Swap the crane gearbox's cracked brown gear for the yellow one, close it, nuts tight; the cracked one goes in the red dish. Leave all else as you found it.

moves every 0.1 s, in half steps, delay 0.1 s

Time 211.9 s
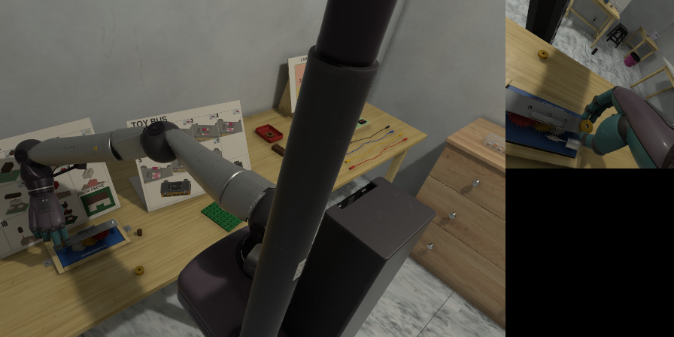C538 R398697405500600499549499413020t513528625i524561625m507564626r490543556l478542551e464619421

Rt501491499i500511500m500509499r500498504l501498502
Rt501494500m500507500r500499503l501497503
Rt501497500r500498507l500499504
Rt501500500i500501500r500500504l500499503
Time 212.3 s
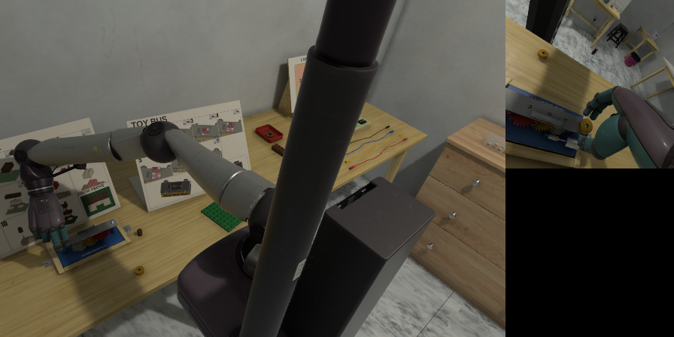C538 R397697405500600499550499413036t514521624i524571625m507572625r490542558l479540553e464619421

Ri500500501m499500500r500500502
Rr500500502l500500502
hold
Rr500500502l501500502
Rr500500502l501500502
hold
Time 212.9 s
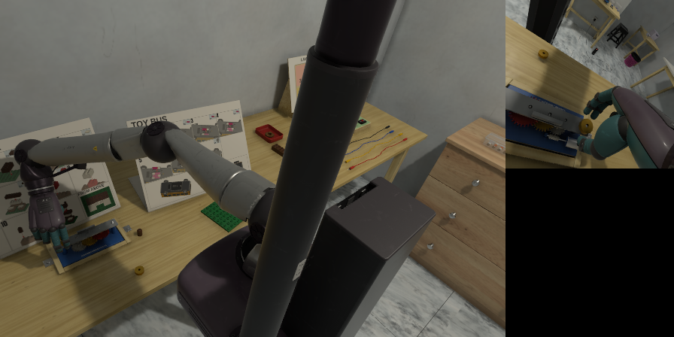C538 R398697406500600499550499413037t515521624i524573626m506573626r490541565l479539558e464619421

Ri500499500m500499500r500499501l500500502
Rr500499501l500500501
R503494500
R506478500
R508460499500494500500
R527454497499464502500
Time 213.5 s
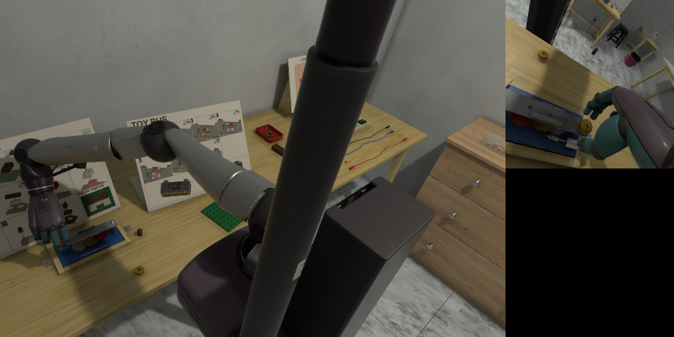C538 R398696406500600499550499413036t515521624i524572626m506572626r490540566l479539560e464618421

R549462493499428502500
R574476488500394503500
R591488487502374501500
R601496485502364501500
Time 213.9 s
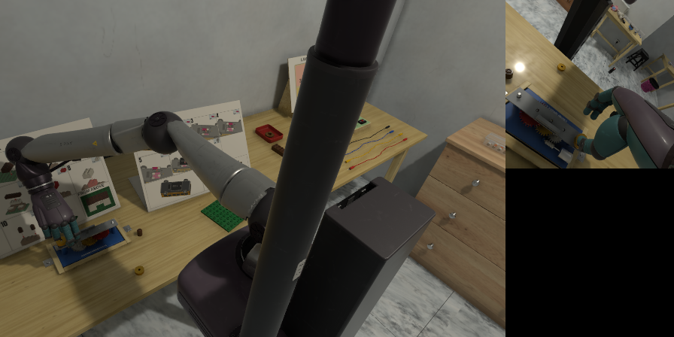C538 R405690404499600499577500437036t515521624i524572626m506572626r490540566l479539560e465613422

R607504484501360498500
R608512483501358498500
R608520483501358498500
R604528482501358498500e524458515
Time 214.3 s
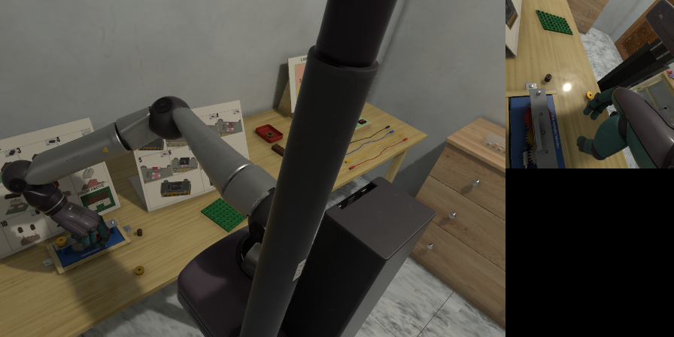C538 R420691402499600499600501505036t515521624i524572626m506572626r490540566l479539560e468604424

R601534482501358498500
R592536483501358498500
R587534483500358500500
R580530485500360500500
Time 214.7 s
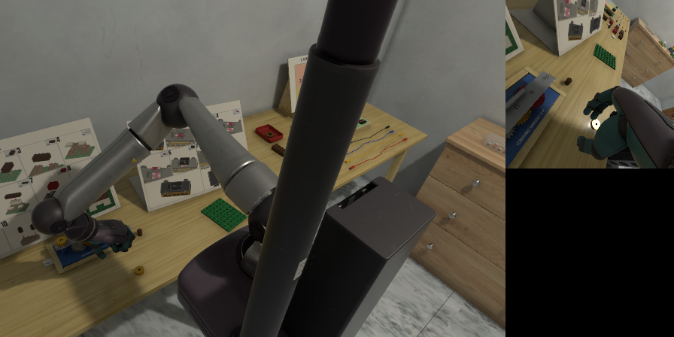C538 R435697399500600500569500573036t515521624i524572626m506572626r490540566l479539560e471597427

R571526485500360500500e526458507
R564522487500360500500e532458512
R556520488500360500500e536458513
R546516493500360500500e545454515
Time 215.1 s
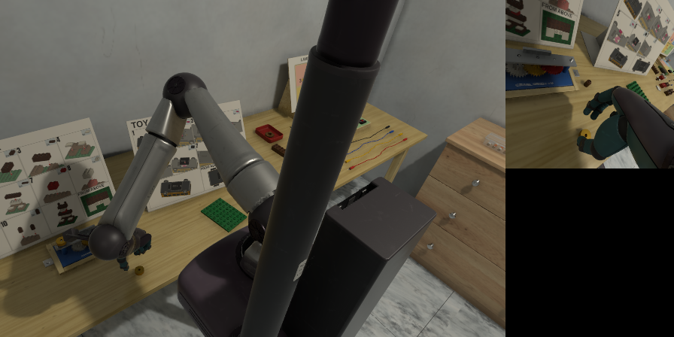C538 R445701398500600500501500600036t515521624i524572626m506572626r490540566l479539560e475591428

R537514495500366500500e552454519
R525508496500400500500
R517502496
hold
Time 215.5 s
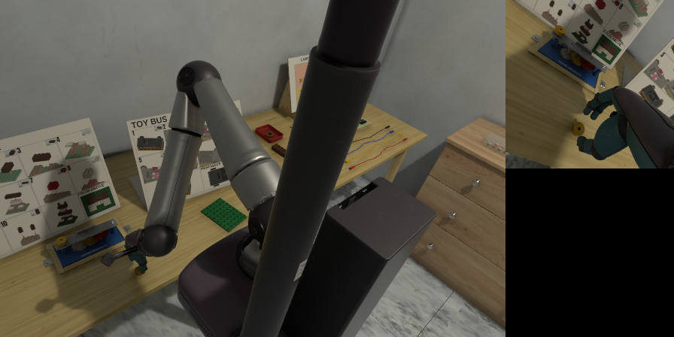C538 R451703397501600500439501580036t515521624i524572626m506572626r490540566l479539560e482584430

hold
hold
hold
R500516503
R500532503
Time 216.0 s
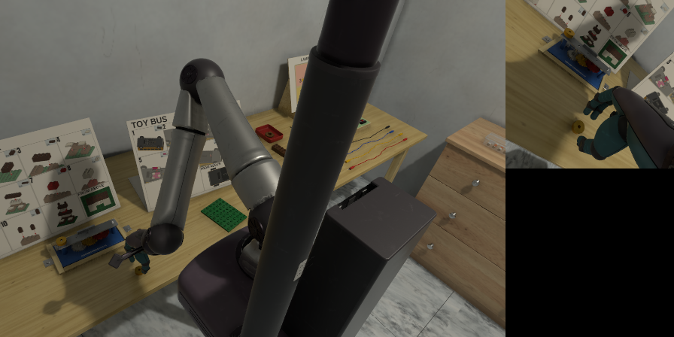C538 R451703397501600500435501576036t515521624i524572626m506572626r490540566l479539560e484582431

R500542503
R500538503
R502526501
hold
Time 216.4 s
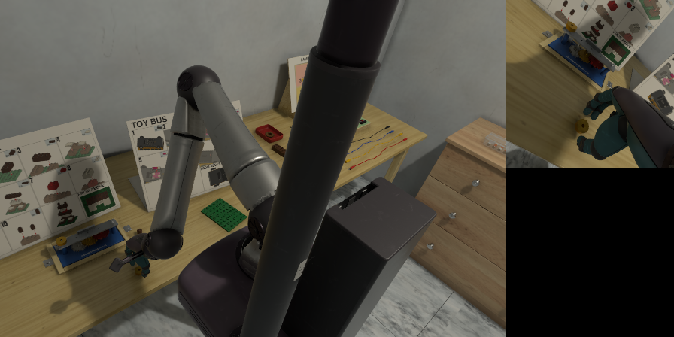C538 R451708397501600500435501576036t515521624i524572626m506572626r490540566l479539560e482588431

hold
hold
R503500500
hold
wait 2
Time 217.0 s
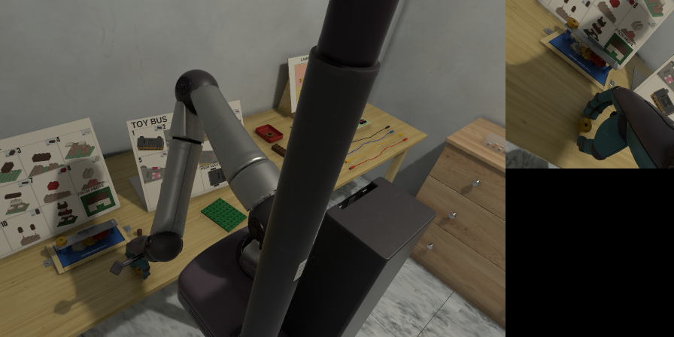C538 R451710397500600500435501576036t515521624i524572626m506572626r490540566l479539560e481590432

Rt500511501i500494500m500494500
hold
Rt500505500i500493500m500494500
Rt500504500i500494500m500494500
Rt501508498i499496499m500497499r500500499
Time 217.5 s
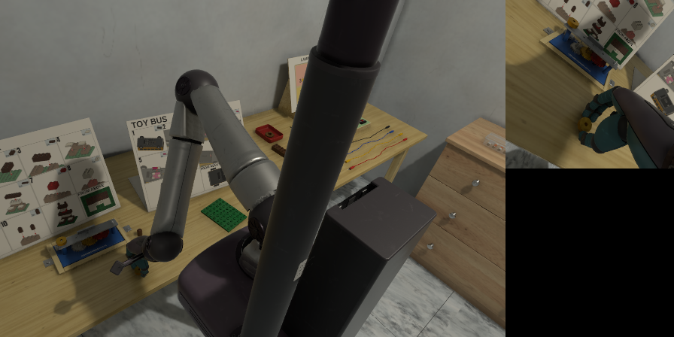C538 R451710397500600500435501576022t515529625i524567626m506566626r490540566l479539560e481590432

Rt502515496i499495498m500496498r500500497l501500497
R503492500499486502500i499495498m500497498
R503480500499466502500i499492498m500495498r500500497
R500464506500446503500t502513496i498490497m500494498r500500497l501500497
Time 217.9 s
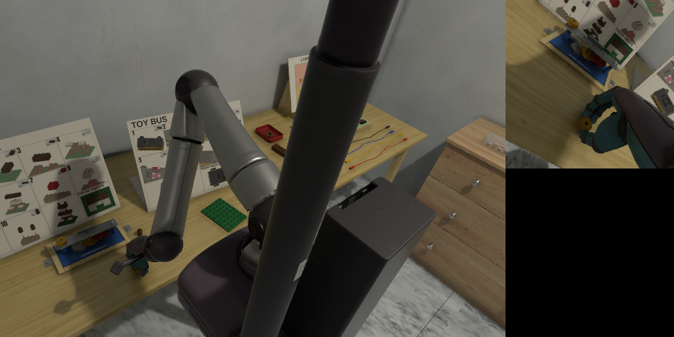C538 R451710397500600500434501575017t515533624i524566626m506564625r490540564l479539557e481589432

R495448512502432501500i498489497r500500497e564410500
R482440527502428501500r500500497l500500498
R463440548500424500500t502516495m500494498r500500497l500500498
R446442567500424500500t502518494i498488497m500494497l500500498
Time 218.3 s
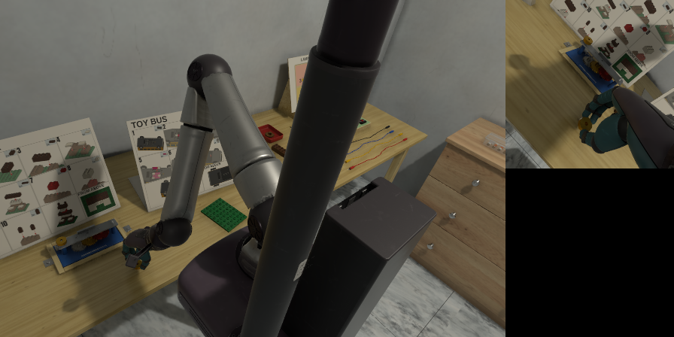C538 R450704399500600500414500552017t515532624i524566626m506563625r490540560l479539554e489578432

R433442582500424500500t503519493m500493497r500501498l500501498
R428444588500424500500
R427450590500424500500t503517494r499501499l500501499
R429460587502424501500t503516495m500494498r499501499l500501499
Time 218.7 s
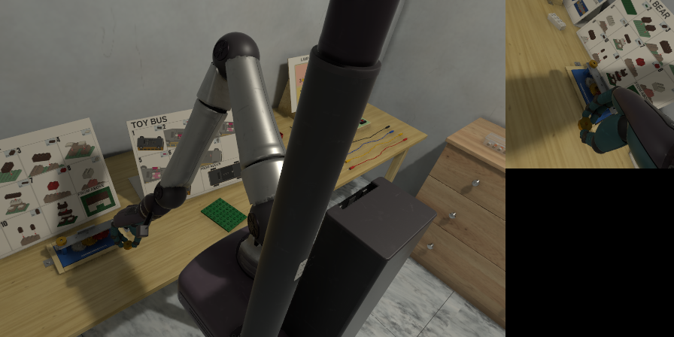C538 R440696409500600499401500514016t514533624i524566626m506562624r491541558l479540552e502566430

R434474581502426501500
R441486573502426501500
R449494564502426501500t503516495i499489497r500501499l500501499
R461502548499426502500t503515496i499490497m499495498e519610548
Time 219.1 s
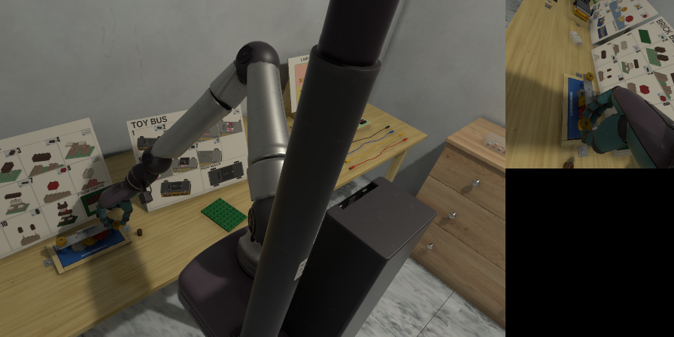C538 R429691421500600500404500474017t514532624i524565626m507563625r490541557l478541551e513573438

R474510533499426502500t503514496r500502499
R485514517499438502500
R493510508499458502500t503512496i498492497m500496498
R499506502t503512497m500497499
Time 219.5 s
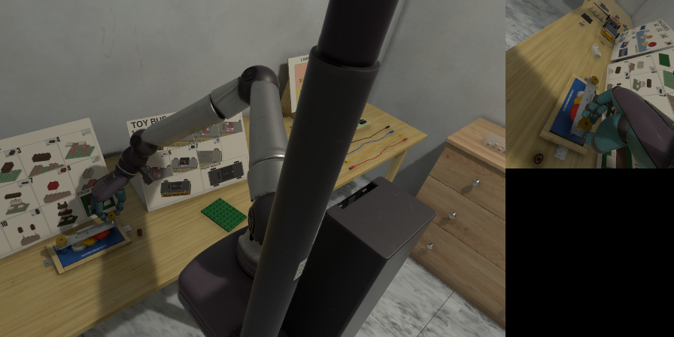C538 R424692428500600500421500439017t514532624i525565626m506562625r490543556l478542551e516589445

Rt503509498i498493498m500498500
Rt503511497i498492498m500498499
Rt503513496i499491498m500496499
Rm500497499
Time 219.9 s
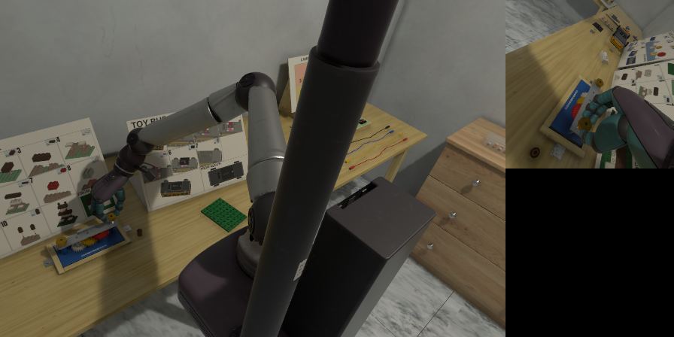C538 R424693428500600500427499432017t515532624i524566626m506563625r490543556l478542550e515592446

R501498498t502512497
Rt502511497
R500498497t502510498
R498498496t502509498i498492498m500498499
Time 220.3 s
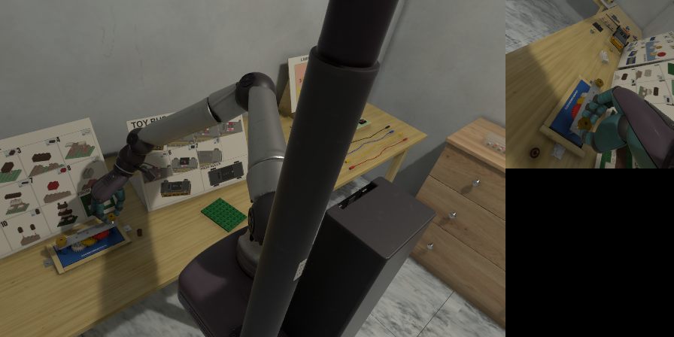C538 R424693428500600499427499432017t515532624i525566626m506563625r490543556l478542550e515592446

hold
Rt502508498i498494499m500499500l500500501
Rt502506498m501500500r500499501
Ri499495499r500499502l501499502
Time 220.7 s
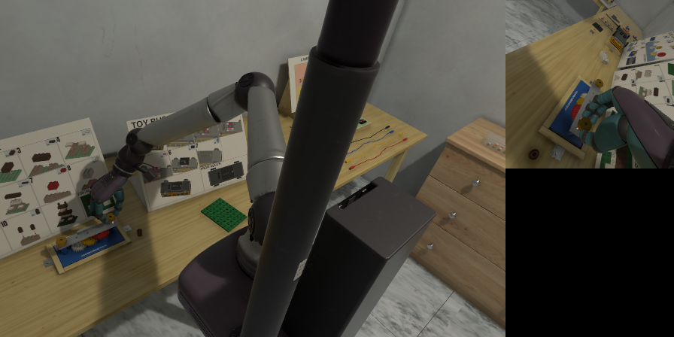C538 R423693428500600499427499432018t515532625i524566626m506563625r490543556l478542551e514592446

Rt502504499r500499503l501499502
R503498500t501505499l501499502
R504500501t501508498i499494498m499499499
R506500502r500500499
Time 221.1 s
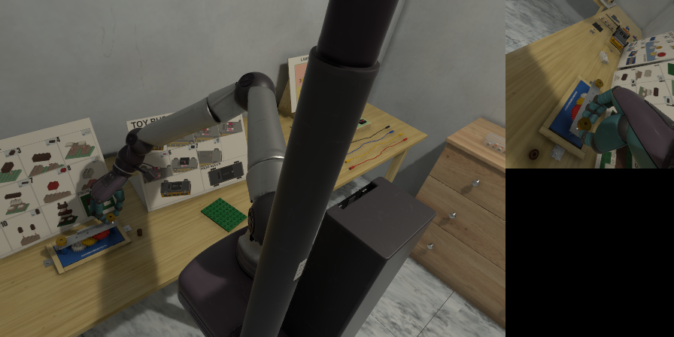C538 R423693428500600499427499432019t515531625i524566626m507563625r490542559l478541553e514592446

R506502502i499494498l500500499
R504504501t502511497i499492498m500497499r500501498
R503506500t503514496i499491497m500496499l500501498
R503506500i499490497r500501498
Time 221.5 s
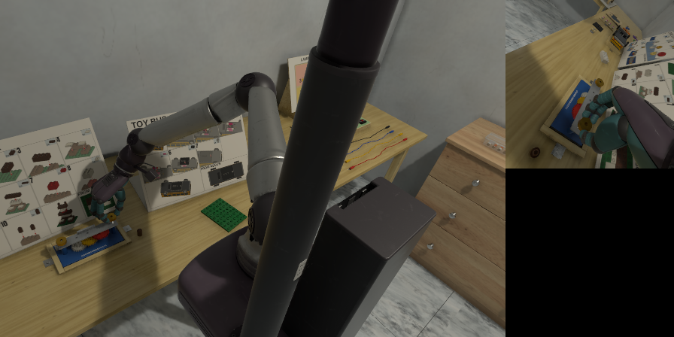C538 R424693428500600499427499432018t514532624i524565626m506563624r490542558l478541553e515592446

R501506498
R501506498
R501506498
R501506498
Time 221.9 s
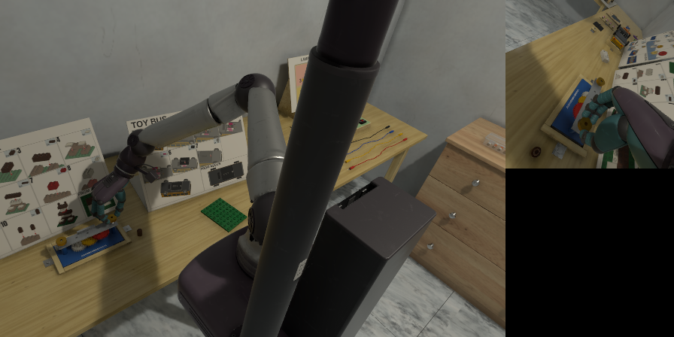C538 R424695428500600499427499432017t514532624i525565625m506562625r490543556l478542551e515593446

R503506500
hold
Rt503512497i498491498m500498500
hold
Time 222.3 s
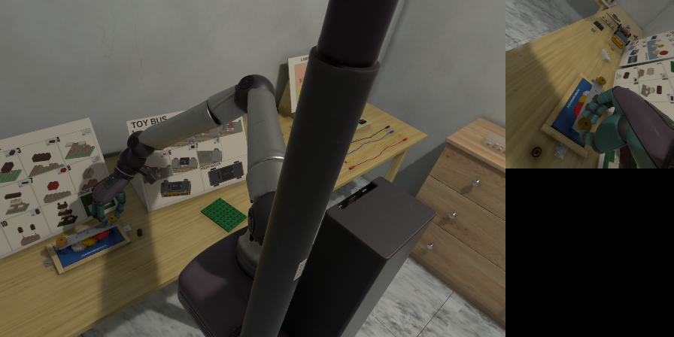C538 R424696428500600499427499432017t514532624i525565626m506562625r490543556l478542551e515594446

R501500498m500497499
Rt503510498i498492498m500498499
Rt503507498i498493498m500499499
Rt503506498i499494498
Rt502504499i499495499m500501500r500499502l501499501
R501500498500504500500t502506499l501499502
R503498497500510500500t502510497i499493498m500498499
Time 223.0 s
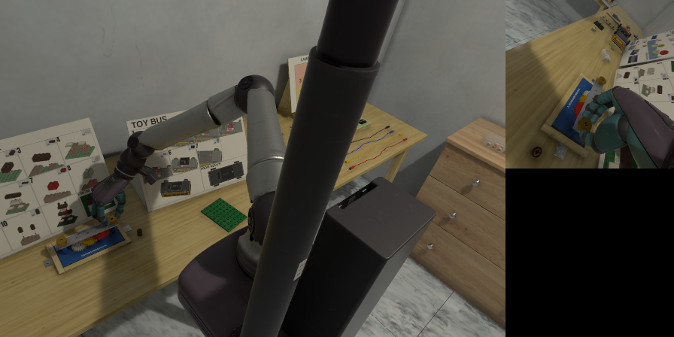C538 R424696428500600499427499432018t515531625i524565626m506563625r490542557l478541552e514594446

R504498498500524500500t503512497i499492498m500497499l500501500
R504498501500542500500r499501499l500501499
R504496501500578500500r499501498
R503496503498612499500m500497499l500500499
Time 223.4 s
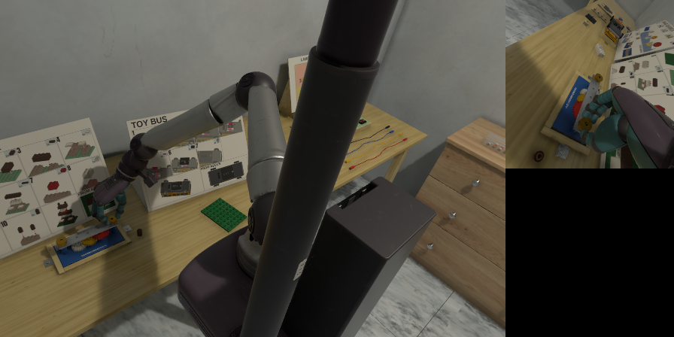C538 R424696429500600499418499443017t514532624i524565626m506563625r490543558l478542552e515592446

R504498501498640499500
R503498500500652500500t504512496i498491497
R503496500503652500500e321374346
R503496500503646500500t505511497i499493498
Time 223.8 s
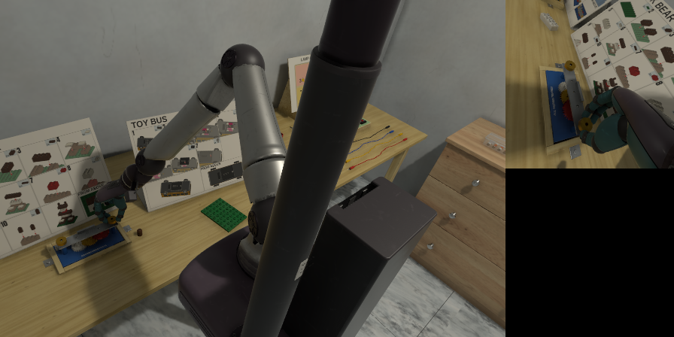C538 R424696428500600497400501509017t513532624i524564625m506563625r489543556l478541551e504574436

R504496498504636498500t506515496i499493498m500497499
R505498497504626498500t506520494i499490497m500495498
R505500494504618498500
R502500494504614498500t505519494i498489497e407500384
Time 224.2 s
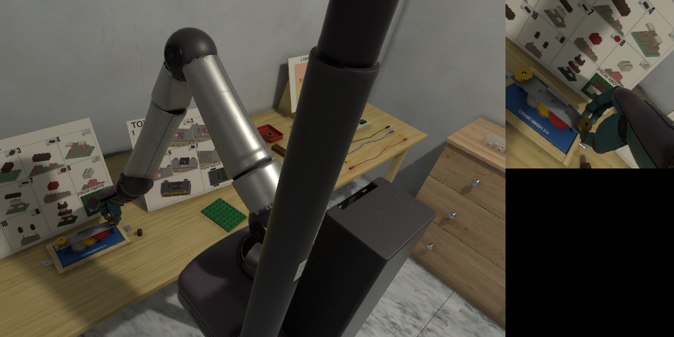C538 R424696428499600498431501572016t514532624i525564625m506562624r489543556l478541551e479562413

R501500493503612497500t505517495i497490497m500496499e444518448
R501502493500612497500t505515495e468532494
R504502493498622496500t505513496i498491497m500497499
R502502494497636497500t505512496
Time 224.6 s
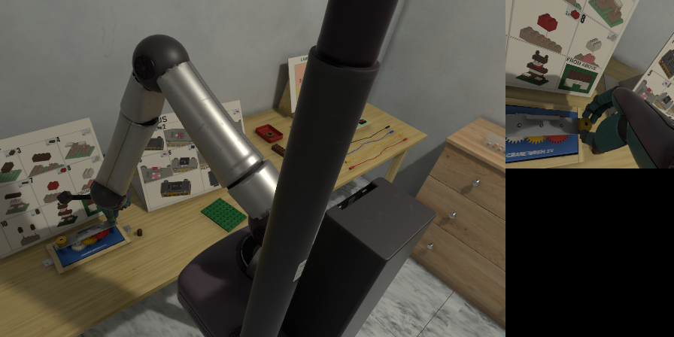C538 R424696428498600500484499599016t514532624i524565626m506562625r489543556l478541551e468563401

R501500496497648497500t504512497i499492498m500499500
R500500494496656499500t504514497
R500500497496660499500t504516495i499491497m500497499
R500500497496660499500t504515496m500498499
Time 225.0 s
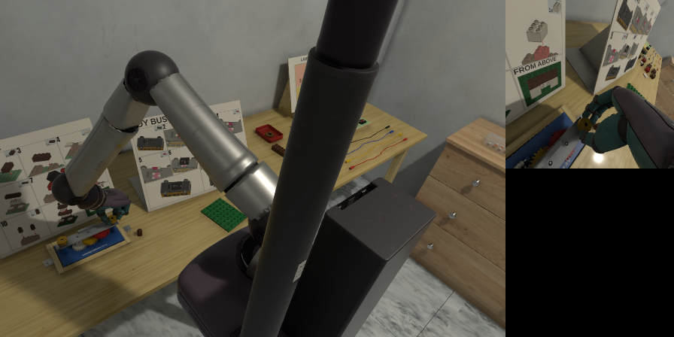C538 R424696428499600501557500582017t515531625i524564626m506562625r489543556l478541551e464571403

R500500500496660499500t504511497i499493498m500499500
R500498500496660499500t504509497i498494498m500501500e510592573
R500498500496660499500t504509498i498495499e539600601
R502498501496660499500t504509498e566602619
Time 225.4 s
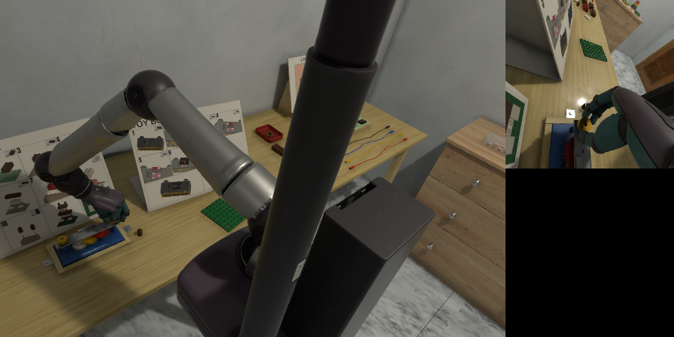C538 R424696428499600501599501511018t515531625i524564625m506562625r489543556l478541551e461584410

R502498501497660500500t504512497i499494499m500497499e593600627
R502498501497662500500t504516495i499491497m500495498e616594626
R502496501497662500500t504515496i499492498m500496499e638590621
R500496503497662500500t503513496i499493498m500498499e657578609
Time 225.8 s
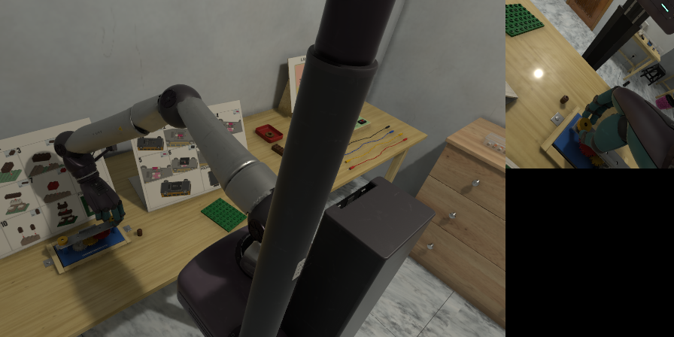C538 R424696428500600501575501433017t515531625i524564625m506561624r489543556l478541551e473598428

R502496501497662500500m500499499e663556593
R502496501497664503500t504511497i499494498e671538578
R501496498497664503500t505512497e668512560
R501496498497664503500t505515496i499494498m500497499
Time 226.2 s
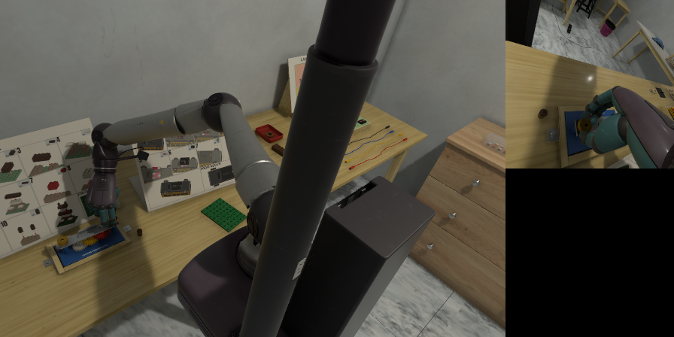C538 R424696428501600501499501400017t514530625i524563625m506562624r489543556l478541551e496607443

R501496498497662503500t506518495i499492498m500496499
R501498498497658503500t506519494
R501498498496624505500
R501500498498578506500t506516495
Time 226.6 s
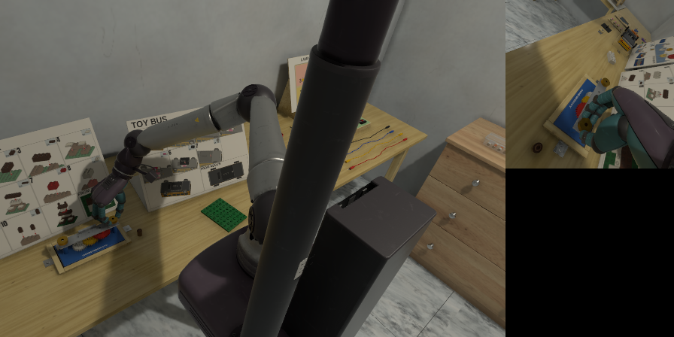C538 R424696428502600501425502434016t514531624i524564625m506561624r489543556l478541551e517601448

R500500497t506515496i498493498m500497499
Rt506513496m500498499
hold
Rt505512497i499493498
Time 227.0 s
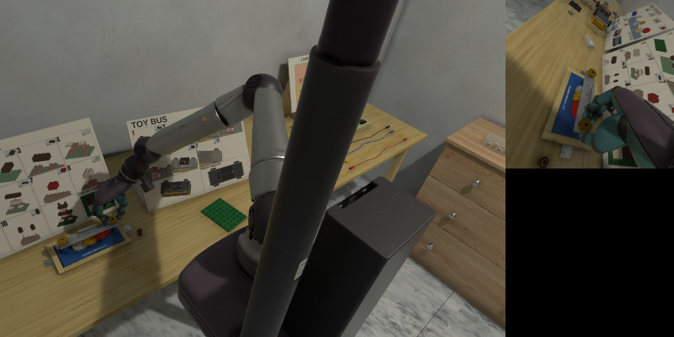C538 R424696429500600499411500454017t514531624i523564625m506562624r489543556l478541551e519593447

R501498498500500500500t505515496m500497499
hold
hold
Rt505514496i499492498
